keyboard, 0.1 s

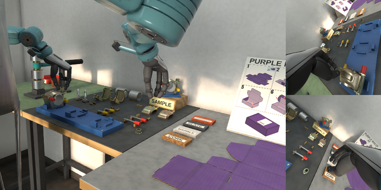R 47 190 748, -1 100 0, 70 0 71, 17, tips 15 31 124, 21 63 125, 4 63 125. L -321 236 965, -1 100 1, -92 0 -38, 4, tips 16 -32 124, 16 -59 126, 6 -43 68. Base. Camera 335, 1 25 97, 100 -6 0

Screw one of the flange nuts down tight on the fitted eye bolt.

L> e10 x4 middle 0 0 -1
